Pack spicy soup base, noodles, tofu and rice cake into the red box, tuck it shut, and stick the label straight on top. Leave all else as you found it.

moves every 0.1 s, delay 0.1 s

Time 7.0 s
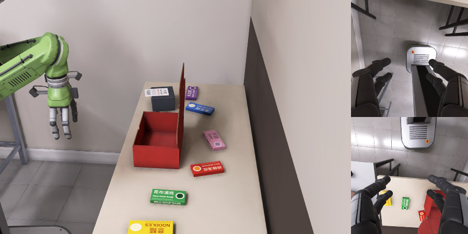C531 R417663506500600500496500600080t518452647i518548647m482548647r482452647e348626485 L392685581500600500504500400080t518548647i518452647m482452647r482548647e316633584

B561506502
B563506502
B564506502
B564506502
B562506502
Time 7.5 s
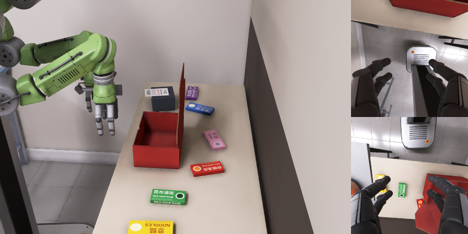C531 R451663511500600500495500600080t518452647i518548647m482548647r482452647e382626490 L425686586500600500505500400080t518548647i518452647m482452647r482548647e349633589

B560506503
B556506502
B552505502
B548505502
B543504502
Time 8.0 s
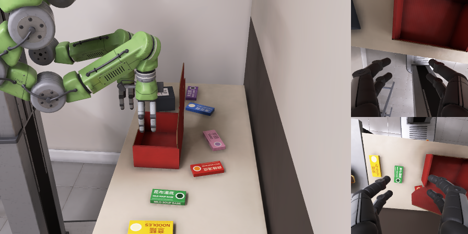C531 R481663516500600500494500600080t518452647i518548647m482548647r482452647e411626494 L454686591500600500506500400080t518548647i518452647m482452647r482548647e377632593

B537504501
B531503501
B524502501
B516501501
B508501500
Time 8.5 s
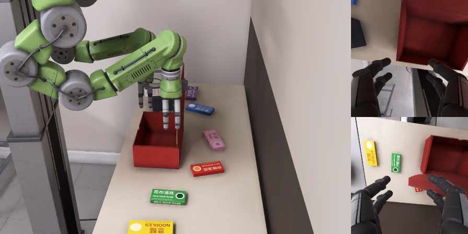C531 R496663519500600500494500600080t518452647i518548647m482548647r482452647e426626497 L469686594500600500506500400080t518548647i518452647m482452647r482548647e392632595

hold
hold
hold
hold
L502500500
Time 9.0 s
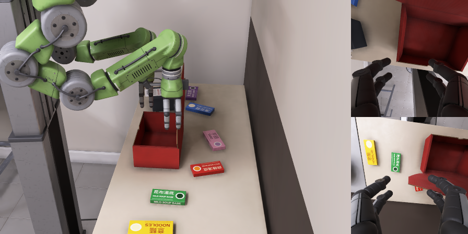C531 R495663519500600500494500600080t518452647i518548647m482548647r482452647e427626497 L469685594500600500506500400080t518548647i518452647m482452647r482548647e393633596

hold
hold
hold
hold
R505499497
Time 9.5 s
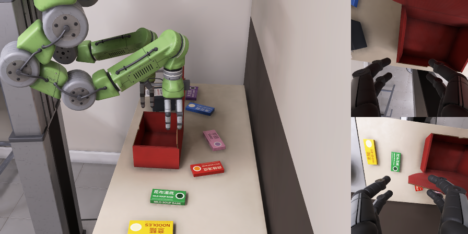C531 R496663519500600500494500600080t518452647i518548647m482548647r482452647e427626497 L469686594500600500506500400080t518548647i518452647m482452647r482548647e393633596

R514500493500499500500e513502503
R527500487e523502505
R538500481500498500500
R544499482
R545499488500498499500
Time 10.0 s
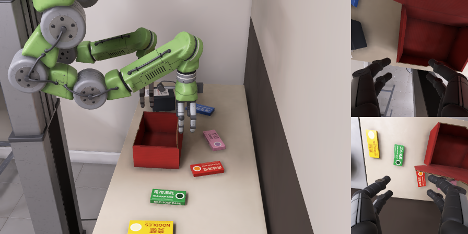C531 R511663512499600500492500600080t518452647i518548647m482548647r482452647e440626499 L469685594500600500506500400080t518548647i518452647m482452647r482548647e393633596

R538499505500497499500
R530499523500497499500
R521499541e524496515
R515500552500498498500e519493519
R510507551500497499500e514497519
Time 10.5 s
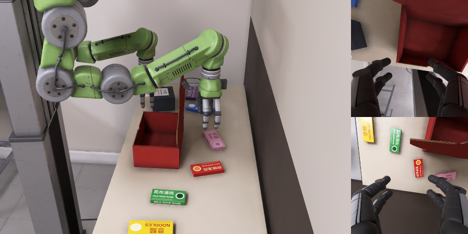C531 R527663526499600500488500599080t518452647i518548647m482548647r482452647e456623505 L469685593500600500506500400080t518548647i518452647m482452647r482548647e393633596

R508517543500497499500
R505532528501498499500
R502544515501498499500
R500553506501497499500
R499557502501497499500
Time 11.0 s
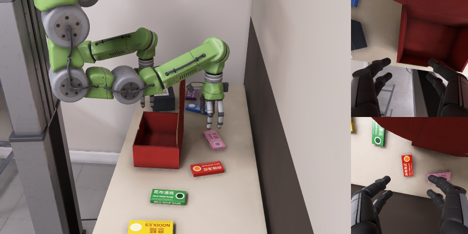C531 R530681539499600499483500599080t518452647i518548647m482548647r482452647e460632511 L469686594500600500506500400080t518548647i518452647m482452647r482548647e393633596

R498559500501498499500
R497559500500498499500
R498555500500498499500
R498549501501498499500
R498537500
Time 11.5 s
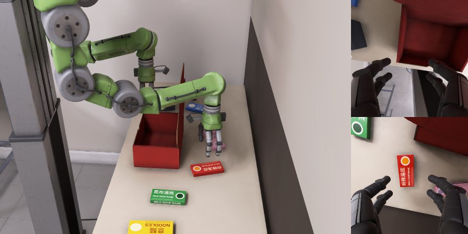C531 R530710539499600499479500598080t518452647i518548647m482548647r482452647e459642510 L469686594500600500506500400080t518548647i518452647m482452647r482548647e393633596

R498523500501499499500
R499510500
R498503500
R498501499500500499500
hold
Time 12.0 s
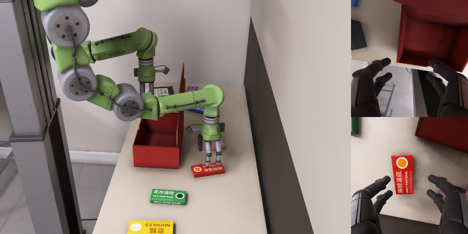C531 R529717539500600500478500598080t518452647i518548647m482548647r482452647e459644510 L469686594500600500506500400080t518548647i518452647m482452647r482548647e393633596

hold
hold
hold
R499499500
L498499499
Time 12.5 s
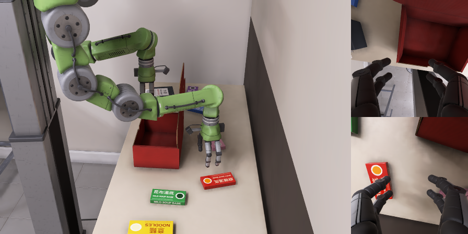C531 R530717539500600500478500598080t518452647i518548647m482548647r482452647e459644510 L469686594500600500506500400080t518548647i518452647m482452647r482548647e393633596

hold
hold
hold
R502499493
R505498485
R509496473
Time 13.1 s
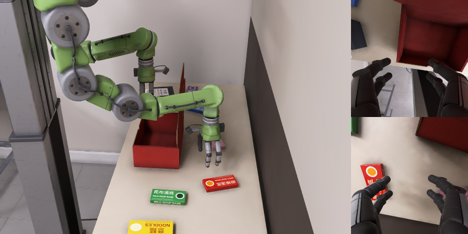C531 R530717538500600500478500598080t518452647i518548647m482548647r482452647e459644509 L469685594500600500506500400080t518548647i518452647m482452647r482548647e393633596

R512495463
R515494458
R515494459
R511495468
R506497480499501500500
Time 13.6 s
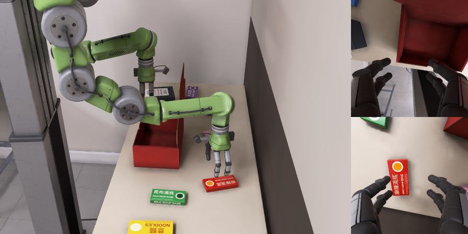C531 R538714518500600501478499598080t518452647i518548647m482548647r482452647e463642503 L469685593500600500506500400080t518548647i518452647m482452647r482548647e393633596

R502498491
R500499497
hold
hold
R500506501500499500500
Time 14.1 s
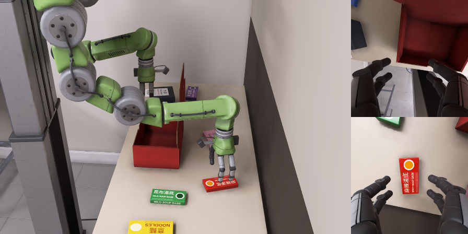C531 R539714515500600500479500598080t518452647i518548647m482548647r482452647e463642502 L469685593500600500506500400080t518548647i518452647m482452647r482548647e393633596

R500514501
R500524501500498499500
R500531502
R500527501
R500518500
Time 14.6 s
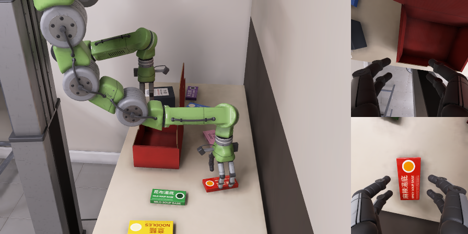C531 R539725515500600500477500597080t518452647i518548647m482548647r482452647e466644503 L469685593500600500506500400080t518548647i518452647m482452647r482548647e393633596

R499509500
hold
hold
hold
Rt500505500i500495500m500495500r500505500
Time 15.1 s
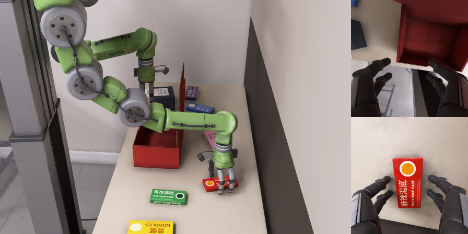C531 R539729515501600500477500597080t518452647i518548647m482548647r482452647e466644503 L469685593500600500506500400080t518548647i518452647m482452647r482548647e393633596

Rt500511500i500489500m500489500r500511500
Rt500511500i500488500m500488500r500512500
Rt500510500i500488500m500488500r500512500
Rt500502500i500498500m500498500r500502500
Rt500505499i500493499m500493499r500507499
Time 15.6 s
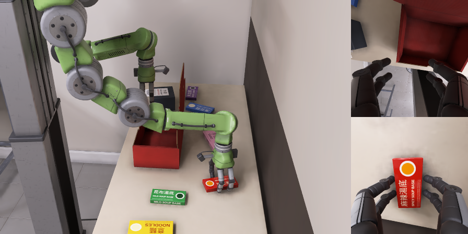C531 R539729515501600500477500597055t518464647i518535647m482535647r482464647e466644503 L469685593500600500506500400080t518548647i518452647m482452647r482548647e393633596

Rt500508498i500489498m500489498r500512498
Rt500510498i500485497m500485497r500515497
R499495500i500487497 L500498500
R499488499 L500496500e503503500
R493479496m500488498 L500494499e503506500
R483471491500501500500 L500493499
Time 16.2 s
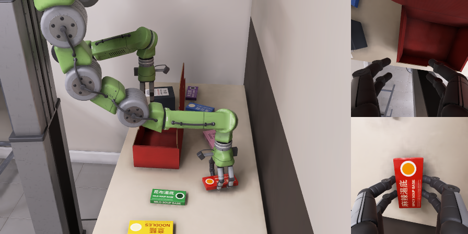C531 R538724515501600500477500597050t518466646i518533646m482533646r482467646e464644503 L470684593500600500506500400080t518548647i518452647m482452647r482548647e393634596

R469470485500502500500i500489498 L499494499
R456476478500503501500 L498497500
R448481474500503501500
R445483472500503501500
R444484474500504501500
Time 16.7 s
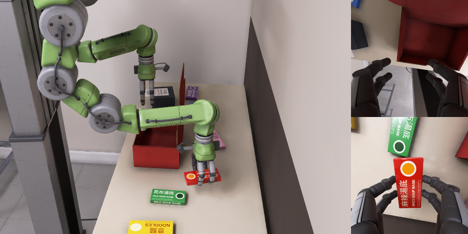C531 R516712503501600500481500598050t518466646i518533646m482533646r482467646e439647497 L470683593500600500506500400080t518548647i518452647m482452647r482548647e394634596

R444485478500504501500 L500500500
R445485489499504501500
R448485505499504501500
R450484521500503501500
R453484534500503501500
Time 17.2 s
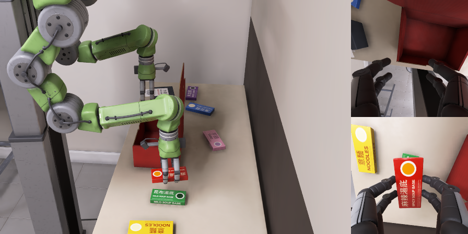C531 R488703502501600500488500599050t518466646i518533646m482533646r482467646e411644495 L470683593500600500506500400080t518548647i518452647m482452647r482548647e394634596

R459485541500503501500
R469487544500503501500
R479490540501503501500
R489493530501502501500
R496496518
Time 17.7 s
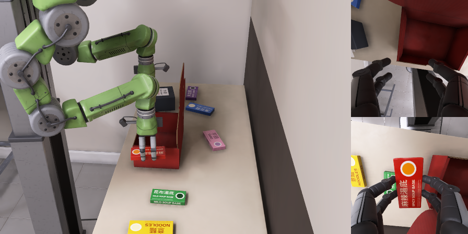C531 R474697521501600500493501600050t518466646i518533646m482533646r482467646e406642486 L470683593500600500506500400080t518548647i518452647m482452647r482548647e394634596

R499498508
hold
hold
hold
B499503499
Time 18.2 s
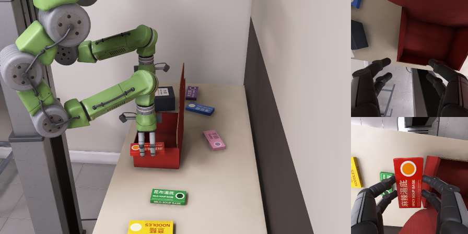C531 R474696523500600500494500600050t518466646i518533646m482533646r482467646e407642486 L470683593500600500506500400080t518548647i518452647m482452647r482548647e394634596

B495511496
B489524491
B483536486
B478546482
B475553479
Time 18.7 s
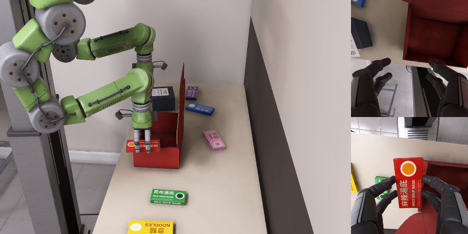C531 R466697533500600501497499600050t518466646i518533646m482533646r482467646e398642499 L465683603500600500502500400080t518548646i518452647m482452647r482548647e388634609

B474557478
B474557477
B475554478
B478548481
B482539485
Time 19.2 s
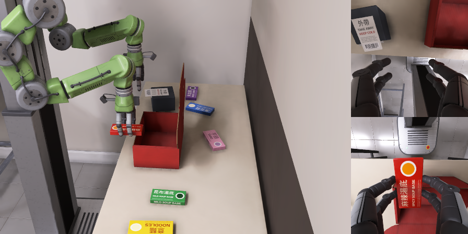C531 R450696558501600500505500600050t518466646i518533646m482533646r482467646e379642528 L454683628500600500494500400080t518548647i518452647m482452647r482548647e379634639

B486529488
B491517493
hold
hold
hold
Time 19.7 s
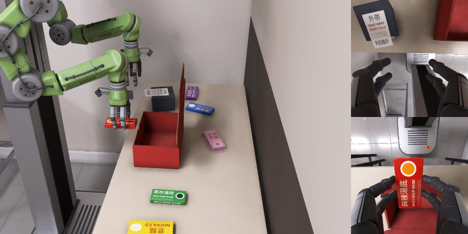C531 R445696565501600500508500600050t518466646i518533646m482533646r482467646e374642537 L451683635500600500492500400080t518548647i518452647m482452647r482548647e377634648

hold
hold
hold
hold
hold
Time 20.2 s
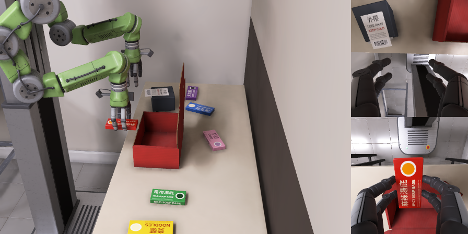C531 R446696565500600500507500600050t518466646i518533646m482533646r482467646e374642537 L452683635500600500492500400080t518548646i518452647m482452647r482548647e377634647

hold
hold
R509500498 L508502500500503500500
R520501497 L517505503500507500500e517510495
R537501496e512504507 L531509506500514500500e530516492
